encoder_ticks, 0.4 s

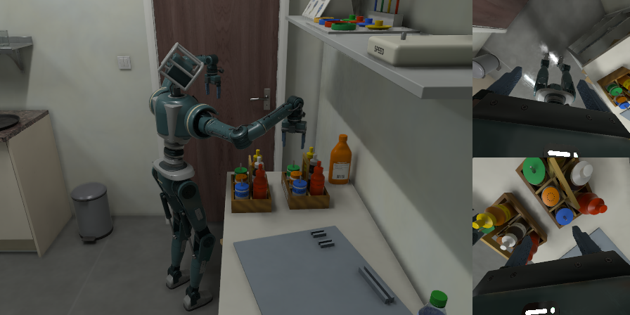R joints 79 94 -55 85 88 -114 -40, 317 -600 304, 1 0 -100, 53 -85 1, 80. L joints 135 36 -96 109 131 -98 74, 333 114 406, 0 0 -100, 0 -100 0, 110. Torso joints 492. Base. Camera -893 -1765 982, 54 73 -41, 80 -60 -1
2948,3114,1427,3020,3054,750,1588,80,3586,2455,955,3286,3541,937,2889,110,492,0,0,2048

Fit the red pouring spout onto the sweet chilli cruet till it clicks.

done
